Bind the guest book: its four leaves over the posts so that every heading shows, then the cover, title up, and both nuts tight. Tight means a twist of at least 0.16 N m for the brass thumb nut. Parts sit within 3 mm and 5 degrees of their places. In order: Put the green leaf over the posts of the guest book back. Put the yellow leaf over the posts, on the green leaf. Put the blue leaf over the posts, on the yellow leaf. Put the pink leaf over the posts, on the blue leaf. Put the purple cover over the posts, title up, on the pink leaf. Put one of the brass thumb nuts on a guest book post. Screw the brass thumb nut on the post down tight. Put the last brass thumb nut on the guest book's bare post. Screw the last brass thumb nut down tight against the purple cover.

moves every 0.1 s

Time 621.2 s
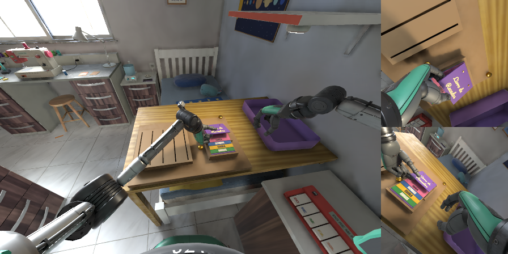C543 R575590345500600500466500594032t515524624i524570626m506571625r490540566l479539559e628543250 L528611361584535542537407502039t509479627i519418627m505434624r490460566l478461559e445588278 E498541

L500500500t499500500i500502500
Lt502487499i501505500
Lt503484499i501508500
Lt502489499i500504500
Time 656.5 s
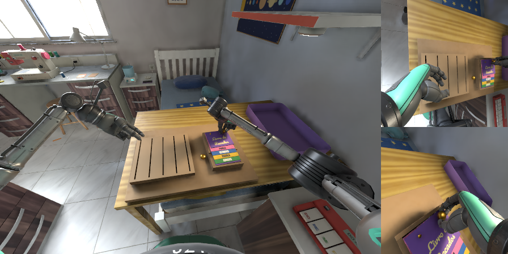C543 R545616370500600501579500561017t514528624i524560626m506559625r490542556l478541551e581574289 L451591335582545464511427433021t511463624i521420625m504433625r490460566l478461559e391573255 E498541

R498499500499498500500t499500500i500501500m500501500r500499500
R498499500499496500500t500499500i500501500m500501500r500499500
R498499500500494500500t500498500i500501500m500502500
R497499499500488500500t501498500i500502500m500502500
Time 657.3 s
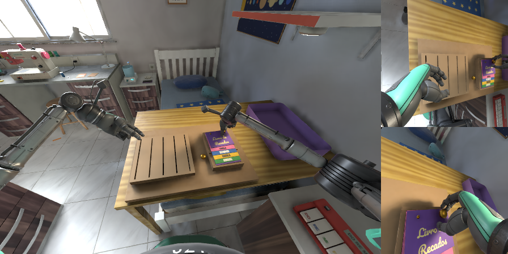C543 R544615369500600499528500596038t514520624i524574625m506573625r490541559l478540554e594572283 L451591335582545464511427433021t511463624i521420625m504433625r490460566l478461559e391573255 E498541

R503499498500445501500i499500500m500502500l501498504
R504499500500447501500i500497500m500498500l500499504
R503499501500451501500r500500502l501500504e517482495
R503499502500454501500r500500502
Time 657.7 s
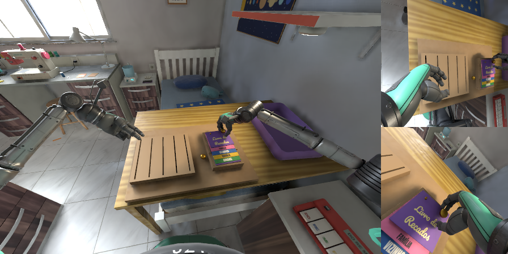C543 R545615368501600500454501589035t515522625i524571625m506572625r490540564l479539559e605565278 L451591335582545464511427433021t511463624i521420625m504433625r490460566l478461559e391573255 E498541

R503499503500455501500m500499500r500500502
R502499503500455501500l500500501
R502499503500453501500r500500501
R501499503500451501500
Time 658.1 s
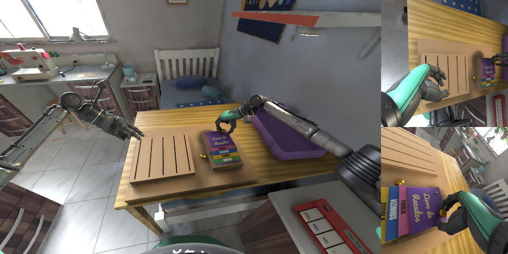C543 R546615369501600500408501540035t515522625i524571625m506572625r490540566l479539560e601563284 L451591335582545464511427433021t511463624i521420625m504433625r490460566l478461559e391573255 E498541

R499500502500451501500
R496500501500453500500
R496499501500460500500
R497499500500477500500
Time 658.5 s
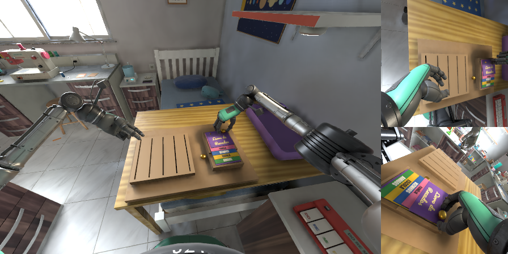C543 R544615370499600500402499479035t515522625i524571625m506572625r490540566l479539560e582559296 L451591335582545464511427433021t511463624i521420625m504433625r490460566l478461559e391573255 E498541

hold
R502500499500499499500
hold
hold
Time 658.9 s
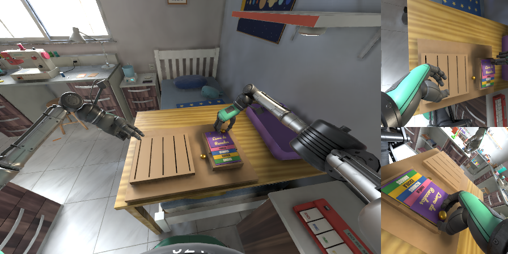C543 R544615370500600500403500477035t515522625i524571625m506572625r490540566l479539560e579558298 L451591335582545464511427433021t511463624i521420625m504433625r490460566l478461559e391573256 E498541

hold
R499500501500501500500t500502500m500499500
R499500501500502500500t500505500i500496500m500495500
R500500501500503500500t500505500
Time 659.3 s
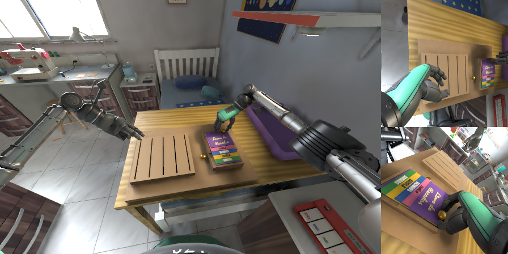C543 R544615370500600500402500479029t515525625i524569625m506569625r490540566l479539560e579558298 L451591335582545464511427433021t511463624i521420625m504433625r490460566l478461559e391573255 E498541

R500500500500505500500t500505500i500496500m500495500
R500501500500506500500t500505500i500496500m500495500
R500501500500507500500t500505500i500496500m500495500
R501500500500512500500t500499500i500496500m500495500
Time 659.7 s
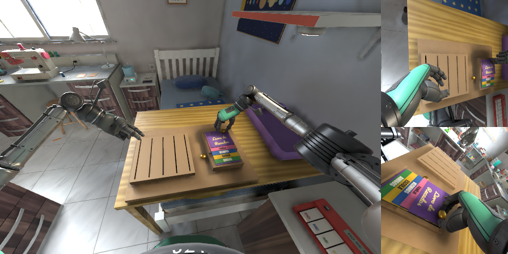C543 R544615370500600500401500489020t514529625i524565625m506563625r490540566l479539560e582559296 L451591335582545464511427433021t511463624i521420625m504433625r490460566l478461559e391573255 E498541

R501500499500518500500i500496500m500495500e525506486
R502500499500530500500i500501500m500495500
R503500498500541500500t501507499i499500500m500500499
R502500498501547500500t502513497i499498499m500499498r500500498l500500498
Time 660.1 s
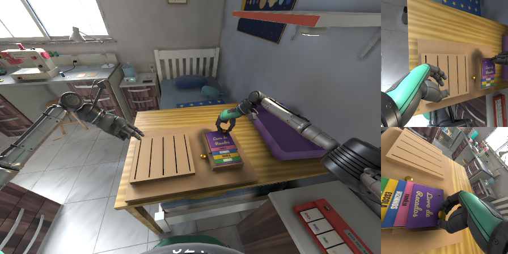C543 R545616370501600499407501537019t514528625i524564625m506561625r490540566l479539560e596563288 L451591335582545464511427433021t511463624i521420625m504433625r490460566l478461559e391573255 E498541

R500500498501548500500t502517496i499495499m500497498r500500497
R498500498500547500500t502514496i499494498m500494498l501500497e520503480
R498500498500546500500t502512497r500500497
R498499499501547500500i499493498r500500497l501501497
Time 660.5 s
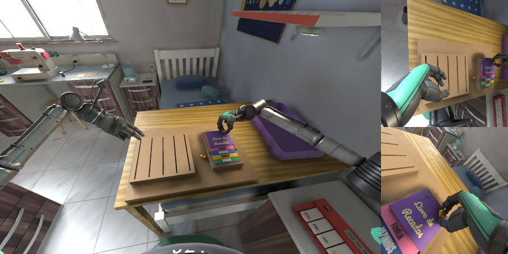C543 R545616369500600500452501588017t514531624i523564625m506561625r491540562l479539557e605564279 L451591335582545464511427433021t511463624i521420625m504433625r490460566l478461559e391573255 E498541

R498499499500547500500
R498500499500548500500r499500497l500500498
R498500500500548499500t504512496l500500498
R497499500500549499500r500501497l500500498
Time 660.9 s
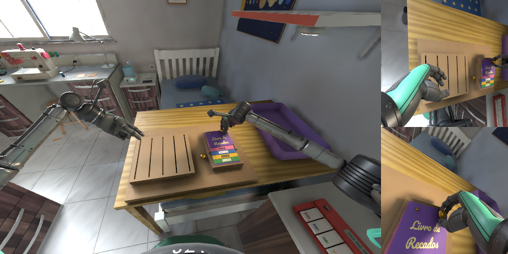C543 R545615369500600500520500598017t513531624i523563625m506561625r490540559l479540554e600568281 L451591335582545464511427433021t511463624i521420625m504433625r490460566l478461559e391573256 E498541

R497499501500549499500
R499500502500548499500l500501498e460507521
R500500502499546499500
R500499501499531499500r499501499
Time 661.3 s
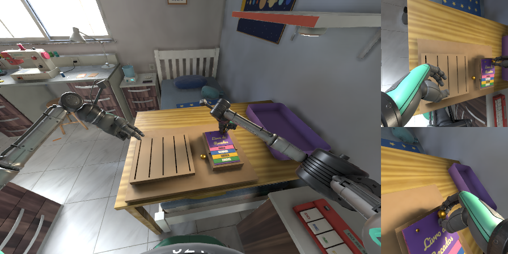C543 R545616370499600501576500565017t514530624i523563625m506561625r491541557l478541552e585572288 L451591335582545464511427433021t511463624i521420625m504433625r490460566l478461559e391573255 E498541

hold
hold
R501499501i499495499r500502499l500501499
Rt503511498i499496499m500496498r500501499
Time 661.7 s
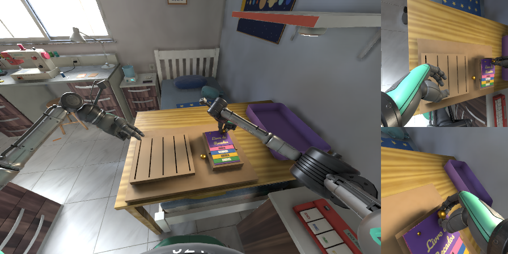C543 R545616370500600501579500561017t514530624i523563625m506560625r490543556l478542551e582573290 L451591335582545464511427433021t511463624i521420625m504433625r490460566l478461559e391573256 E498541

Rt501504499i500499499m500499499l501500500
R500499501499499500500t500500499i500501500m500501500r500499501l500499501
R500499501499496500500t500499500i500501500m500501500e505496501
R500498500500493500500t500499500i500502500m500502500
R499498500500487500500t500498500i500503500m500503500
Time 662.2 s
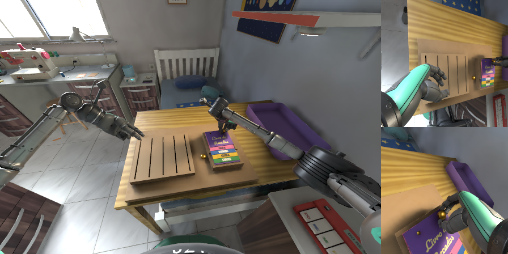C543 R545615370500600501576500565021t513527624i523564625m506562625r490542557l478541552e584572289 L451591335582545464511427433021t511463624i521420625m504433625r490460566l478461559e391573255 E498541

R498499499499479500500t501496500i500505500m500507500r500500501l501500501
R498499498499465500500t501494500i500505500m500509500r500499504l500500503
R499500497500452500500t501496500m500508500r500499503l500499503
R501500497500446501500i500502500m500504500r500497504e539486479
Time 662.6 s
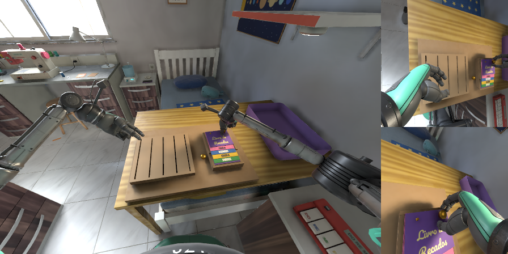C543 R544615369501600500536500593033t514522624i523570625m506571625r490541560l478541554e595570284 L451591335582545464511427433021t511463624i521420625m504433625r490460566l478461559e391573255 E498541

R502500498500445501500m500501500r500499505l501498503
R503499500500448501500m500499500l501499503
R502500501499451501500r500501503l501499503e515484497
R502499502500454501500
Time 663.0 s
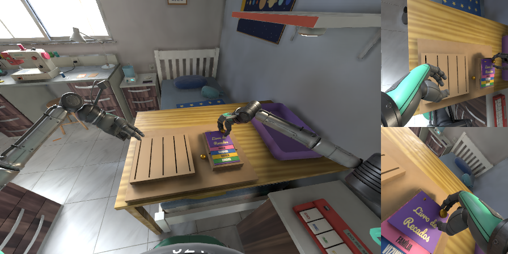C543 R544616369501600499460501592034t514522624i523571625m506572625r490540565l479539558e605563280 L451591335582545464511427433021t511463624i521420625m504433625r490460566l478461559e391573256 E498541

R503499503500455501500r500501501l500500502
R502499503500455502500
R501499502500453501500r500500501
R501499503500451501500
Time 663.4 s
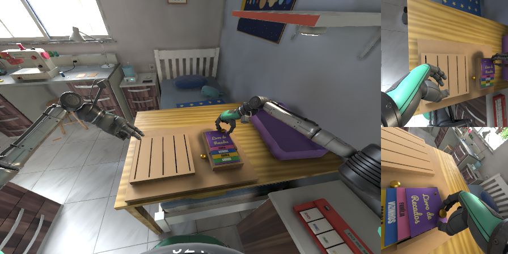C543 R545615370501600500412501547034t514522624i523571625m506571625r490540566l478539559e601562284 L451591335582545464511427433021t511463624i521420625m504433625r490460566l478461559e391573255 E498541

R499500502500452501500
R496500502500455500500
R496499501500461500500
R497498500500477500500
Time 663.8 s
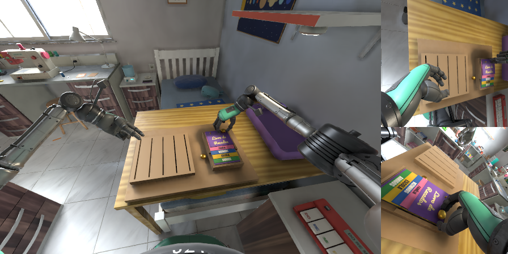C543 R544615370499600500401499484034t514522624i523571625m506571625r490540566l478539560e581558297 L451591335582545464511427433021t511463624i521420625m504433625r490460566l478461559e391573255 E498541

hold
hold
hold
hold
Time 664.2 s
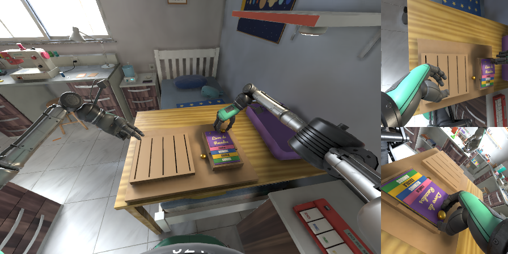C543 R544615371500600500403500477034t514522624i523571625m506571625r490540566l478539560e578557299 L451591335582545464511427433021t511463624i521420625m504433625r490460566l478461559e391573255 E498541

hold
R500501500
hold
hold
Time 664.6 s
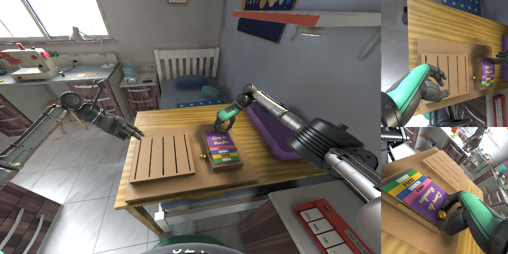C543 R544615370500600500403500477034t514522624i523571625m506571625r490540566l478539560e578557299 L451591335582545464511427433021t511463624i521420625m504433625r490460566l478461559e391573255 E498541

Ri500501500
R499500499t501504500i500497500m500496500
R499500499500502500500
R499500499500504500500t500504500i500496500m500496500
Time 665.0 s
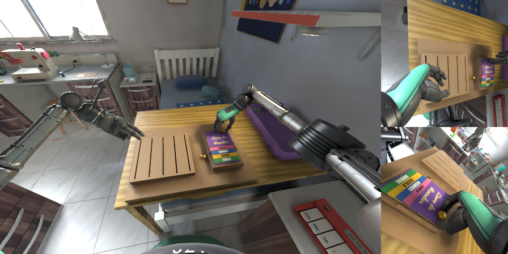C543 R544615370500600500402500479028t515525624i523568625m506568625r490540566l478539560e579557298 L451591335582545464511427433021t511463624i521420625m504433625r490460566l478461559e391573255 E498541

R500500500500504500500t500504500i500496500m500496500
R500500500500505500500t500501500m500496500
R500500500500507500500t500498500i500496500m500495500
R501501500501512500500i500496500m500495500e519503490
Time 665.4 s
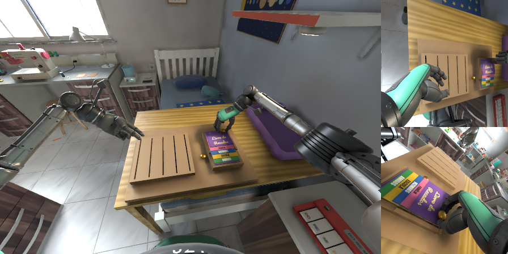C543 R544616370500600500401500489023t515525624i523564625m506563625r490540566l478539560e582559297 L451591335582545464511427433021t511463624i521420625m504433625r490460566l478461559e391573255 E498541

R502500499501519500500i500496500m500495500
R503500498500530500500i500501500m500495500
R503500498500541500500m500495500
R502500498500546500500t500503500i500499500m500499500
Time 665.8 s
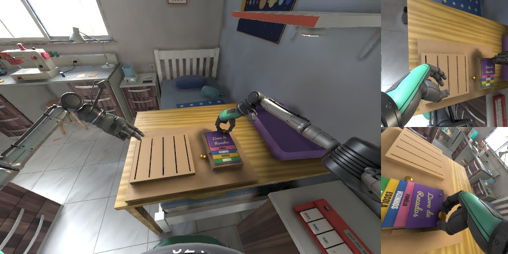C543 R545616370501600500407501537023t515524624i523564625m507559626r490540566l478539560e596562288 L451591335582545464511427433021t511463624i521420625m504433625r490460566l478461559e391573255 E498541

R501500498500546500500t501508499i500496499m500497498r500500498l501501499
R500501498500545500500t501513498i499493499m499495497r500500497l501500497
R499501498501544500500t502513497i499495499m499493497l501500497
R498500498500545500500t502513497i499494499m499491497r500500497l501500497
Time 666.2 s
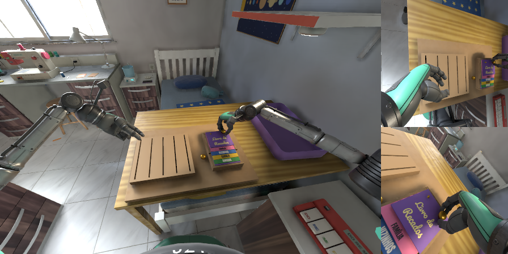C543 R545616369500600500449500586018t514528624i523561625m506560626r490540563l479539557e606562280 L451591335582545464511427433021t511463624i521420625m504433625r490460566l478461559e391573255 E498541

R498500498500546500500t502512497r500500497l501500497
R498501499500548499500i499493498m500490496r500500497
R498501499500548499500r500500497l500500498
R498500499500548499500
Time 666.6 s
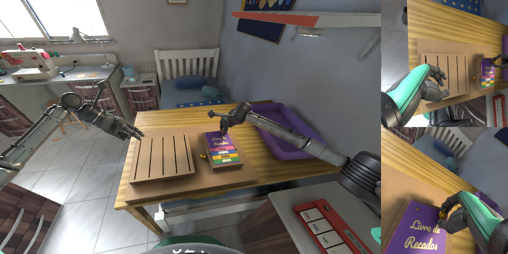C543 R544616369499600500516500599018t514528624i523561625m506560626r491540560l479539554e601566281 L451591335582545464511427433021t511463624i521420625m504433625r490460566l478461559e391573255 E498541

R498500499500548499500m500492497r500501497l500501498
R499500500499549499500
R500500501499548499500
R500500501499534499500m499491496r499501499l500501499
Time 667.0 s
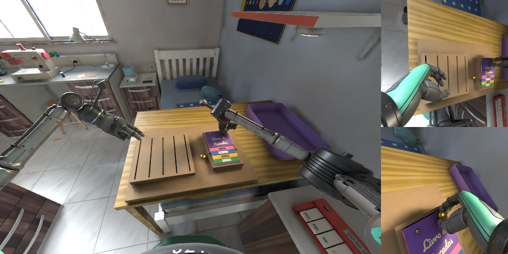C543 R545616370499600501575500566018t514527624i523560625m507560626r491541557l479540552e586571289 L451591335582545464511427433021t511463624i521420625m504433625r490460566l478461559e391573256 E498541

R499500501499516499500
hold
Rr500501499l500501499
Rt502511497m500493497
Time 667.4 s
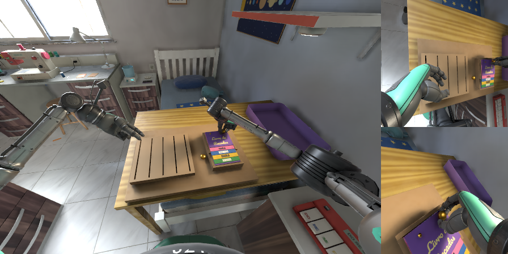C543 R545616370500600500580500560018t514527624i523560625m506559626r490542557l478542551e582571290 L451591335582545464511427433021t511463624i521420625m504433625r490460566l478461559e391573255 E498541

R499500499500499500500t501505499i500497499m500497499
R499500500500498500500t499500500i500501500m500501500r500499501l500499501
R499499500500496500500t500499500m500501500
R499499499500494500500t500498500i500502500m500502500e506496500
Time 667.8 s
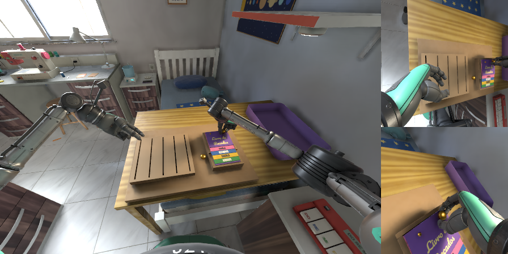C543 R545616370500600501577500564021t514526624i523562626m506562626r490541557l478541552e583571290 L451591335582545464511427433021t511463624i521420625m504433625r490460566l478461559e391573255 E498541

R498500499499488500500t500498500i500502500m500502500
R498499499499481500500t500496500i500503500m500503500
R498499498500468500500t500495500i500508500m500511499r500500502l501499503
R499500497500455501500t501497500i500509499m500511498r500501504l500499503
